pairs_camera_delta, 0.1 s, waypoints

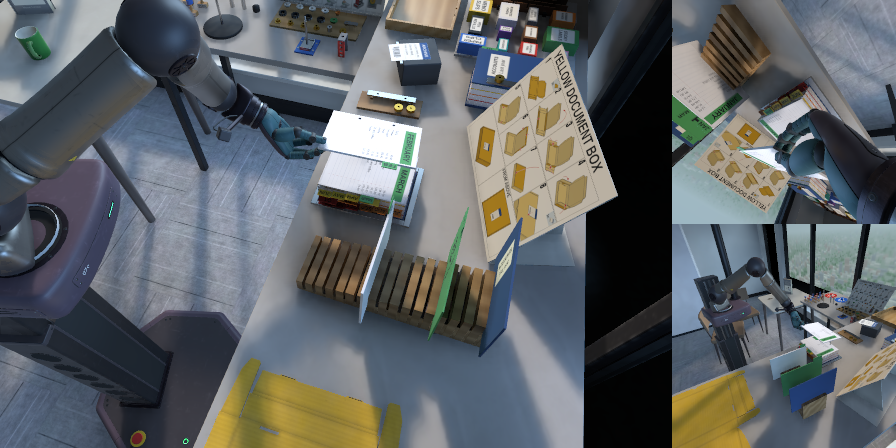R -32 -172 943, 98 7 -16, 8 65 76, 0, tips 15 39 123, 23 53 124, 7 54 124, -9 41 58, -20 38 54. Base. Camera 882, -2 -54 -84

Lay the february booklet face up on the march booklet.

position x=-5 y=+3 z=+11 rotation rx=+0.9 ry=+2.7 rz=+1.4 thumb thumb_x=+6 thumb_y=+36 thumb_z=-21 index index_x=-3 index_y=-16 index_z=-9 middle middle_x=-2 middle_y=-17 middle_z=-10 ring ring_x=+0 ring_y=+0 ring_z=+0 little little_x=+1 little_y=+0 little_z=+0 | base forward=+0 left=+1 turn_left=+0.0
